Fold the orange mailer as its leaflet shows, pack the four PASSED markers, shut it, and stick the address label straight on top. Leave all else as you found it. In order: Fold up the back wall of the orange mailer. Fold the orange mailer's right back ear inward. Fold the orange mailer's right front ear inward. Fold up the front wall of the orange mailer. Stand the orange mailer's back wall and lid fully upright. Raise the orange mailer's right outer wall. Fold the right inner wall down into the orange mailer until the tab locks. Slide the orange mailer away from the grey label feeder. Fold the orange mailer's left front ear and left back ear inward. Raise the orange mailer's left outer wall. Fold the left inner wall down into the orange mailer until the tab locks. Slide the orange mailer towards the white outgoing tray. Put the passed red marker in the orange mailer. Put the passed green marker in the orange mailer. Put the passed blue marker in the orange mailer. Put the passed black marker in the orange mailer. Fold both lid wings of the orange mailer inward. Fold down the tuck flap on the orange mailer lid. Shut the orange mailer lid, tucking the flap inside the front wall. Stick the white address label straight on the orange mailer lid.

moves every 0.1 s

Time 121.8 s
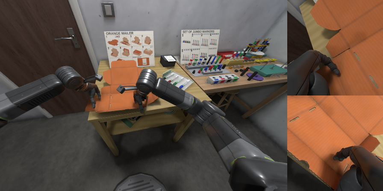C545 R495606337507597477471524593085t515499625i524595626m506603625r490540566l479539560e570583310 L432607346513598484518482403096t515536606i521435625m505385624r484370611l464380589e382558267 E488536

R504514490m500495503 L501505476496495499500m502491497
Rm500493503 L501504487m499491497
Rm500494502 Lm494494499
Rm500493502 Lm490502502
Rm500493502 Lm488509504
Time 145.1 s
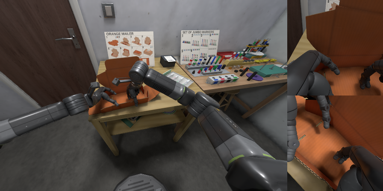C544 R486606347513595472456531584079t517501624i524596625m505594625r490540566l479539560e562575315 L458601351565568533543503410096t526538604i521435626m502377622r485370610l464381590e378566261 E488536

Rt501505500
Rt501503500
Ri501502500
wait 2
L502508505502500504500
L502508506
L502509507503500505500
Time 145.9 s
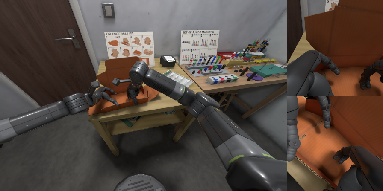C544 R486606347513595472456531584074t518506624i524596624m505594624r490540566l479539560e562575315 L458601352564569533542503409096t527539604i521435626m502378623r485370610l464381590e378566262 E488536

L501509507503500505500
L501510507503500505500
hold
hold
Lm504498499
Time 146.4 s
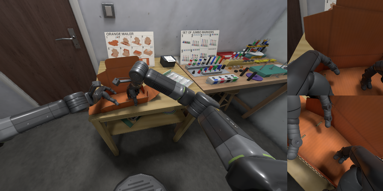C544 R486606347513595472456531584074t518506624i524597624m505594624r490540566l479539560e562575315 L457601353563570532542504409096t528539604i521435626m502379623r485370610l464381590e379565263 E488536

Lm506497498
Rt498490500 Lm507498497
Lm507501498
Lm505504500r500500501
Lm503506503
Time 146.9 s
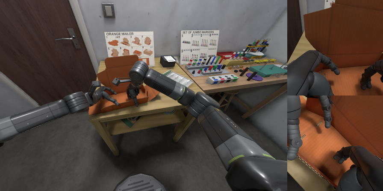C544 R486606347513595472456531584083t516497624i524596624m505594624r490540566l479539560e562575315 L458601352564570532542503409096t529539604i521435626m506377620r485370610l464381590e379565263 E488536

hold
Lm497503504
L502509504504499504500m495505505
Lm495506505r500501500
Lm498508504
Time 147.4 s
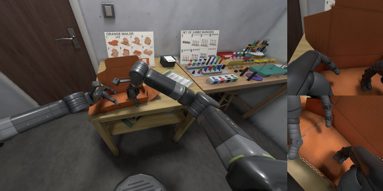C544 R486606347513595472456531584084t516496624i525596624m505594624r490540566l479539560e562575315 L457601353563570533542505409096t528539604i521435626m500377624r485371611l464381590e379566263 E488536

Lm502509503
Lm506505501r500499500
hold
hold
R504519497494500496500
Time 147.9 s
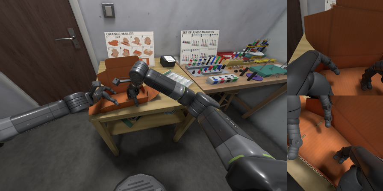C544 R486606347513595472456531584084t516496624i525596624m505594624r490540566l479539560e562575315 L457601353563570533542504409096t529539604i521435626m503379623r485370611l464381590e379566263 E488536

R503514497495500497500
R502510497496500498500
R501505497496500498500
R501502496497499499500
R502495495497499499500
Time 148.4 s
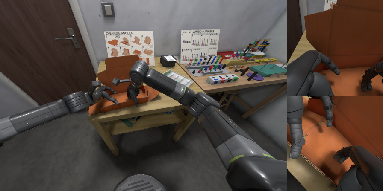C545 R486605345513595471456532584086t516496624i525598625m505596625r490540566l479539560e562575314 L458601352564570532542504409096t529539604i521435626m505379623r485370611l464381590e379565261 E488536

R509479496i501499500
R516461499i501500500
R522454501502498501500i500501500
R526458502505495503500i500501500
R535471508510488508500
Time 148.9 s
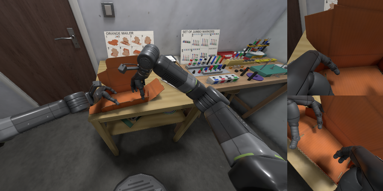C545 R494589345512596473453529583086t516496624i525599625m506596625r490540566l479539560e568568315 L458601352563570533542504409096t529539604i521435626m506379623r485370611l464381590e379565262 E488536

R542483513515482512500
R548490516519478514500
R547491515519478514500
R531494510513485510500
R512498504
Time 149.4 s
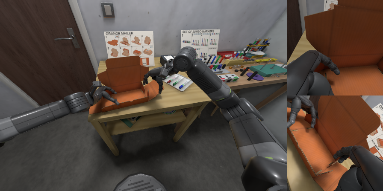C545 R513582353495600502425495566086t516496624i525599625m506596625r490540566l479539560e593572304 L458601352563571533542505409096t529539604i521435626m506379623r485370611l464381590e378565262 E488536

hold
hold
hold
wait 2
R500502501
hold
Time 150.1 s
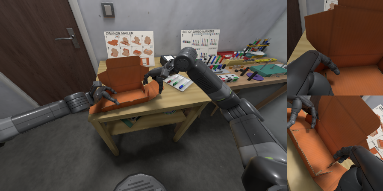C545 R513583353495600502425495566086t516496624i525599625m506596625r490540566l479539560e594573303 L458601352563570533542505409096t530539604i521435626m506379623r485370611l464381590e379565262 E488536

hold
hold
R517502509503489509500t499503500i498495501m501497501
R534504519507478518500t499508500i498489501m501491501
R548506526509472524500t499512500i499486500m500487500
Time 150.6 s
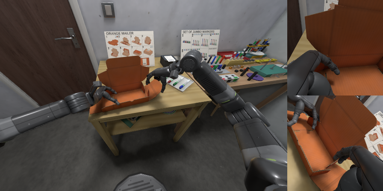C545 R519584356484599504418484555078t515500624i524593625m506592625r490540566l479539560e600575298 L458601352563570533542505409096t530539604i521435626m506379623r485370611l464381590e379566262 E488536

R548505526510472524500t500512500i500488500m500488500
R545507526510473524500t500511500i500488500m500489500
R540510524509474523500t500509500i500495500m500495500
R532524519507477522500t500503500i500496500m500496500
R525538513505482520500t500503500i500498500
